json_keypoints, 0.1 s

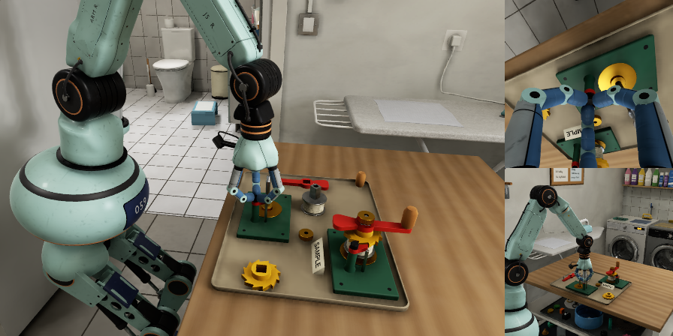R 373 -130 70, 2 -1 -100, 80 60 1, 9, tips 0 -11 130, 9 9 130, -13 5 131. Base. Camera 437 -735 479, -10 87 -48, 99 13 2
{"arm": {"points": [370.8, -128.7, 190.3, 361.2, -138.5, 70.2, 384.2, -121.0, 70.4], "thumb": [0.0, -10.8, 130.4], "index": [9.5, 8.6, 130.2], "middle": [-12.6, 5.4, 131.1]}, "base": [0.0, 0.0, 0.000]}

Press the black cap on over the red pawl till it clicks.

{"arm": {"points": [372.6, -128.8, 189.8, 359.9, -140.0, 69.8, 387.4, -119.1, 69.9], "thumb": [0.0, 9.9, 114.8], "index": [-15.4, -8.5, 104.7], "middle": [16.3, -9.7, 103.6]}, "base": [-0.1, 0.0, 0.000]}
